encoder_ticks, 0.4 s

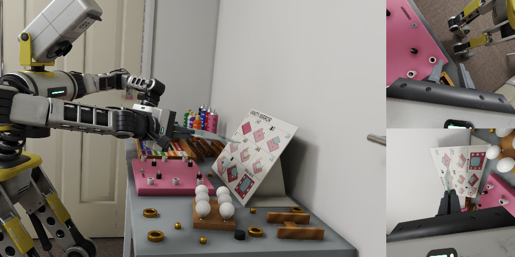R joints 98 55 -106 104 -23 -2 26, 582 -113 220, 69 71 -16, -11 -12 -99, 3. L joints 109 78 -107 122 -59 80 -73, 313 235 119, -20 -44 -88, -92 40 0, 36. Torso joints 311. Base. Camera 762 -1142 430, -16 97 -18, 98 18 8
3166,2679,839,3232,1781,2025,2343,3,3288,2931,828,3431,1380,2960,1218,36,311,0,0,2048

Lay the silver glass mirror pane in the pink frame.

3107,2633,924,3331,2126,1806,1998,0,3313,2930,805,3432,1386,2957,1217,36,310,0,0,2048
